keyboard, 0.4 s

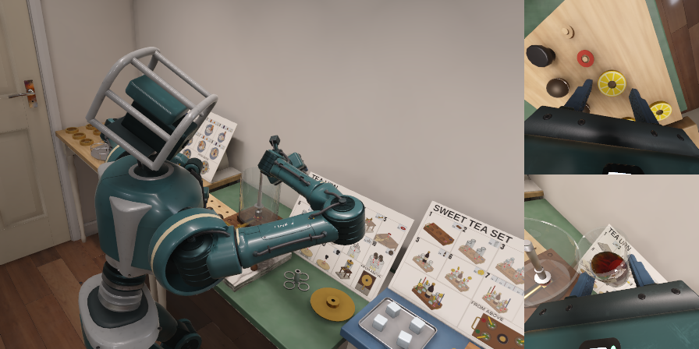R 147 544 1094, 43 50 76, 78 -63 -2, 57. L -207 849 1276, 0 100 -1, -100 0 3, 67. Base. Camera 907, 3 45 89, 100 -7 0

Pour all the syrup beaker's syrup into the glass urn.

R> r1 w2 x10
